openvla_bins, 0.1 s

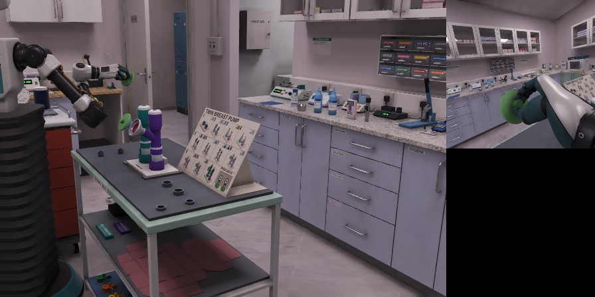R -498 -363 2265, 56 32 77, 81 -40 -42, 13, tips 15 32 124, 24 59 125, 6 60 125, -10 43 56, -22 42 51. Base. Camera 613, 0 -97 -26

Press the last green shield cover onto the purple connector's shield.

127 128 127 128 128 128 0 128 128 128 128 128 128 128 128 128 128 128 128 128 128 128 128 128 128
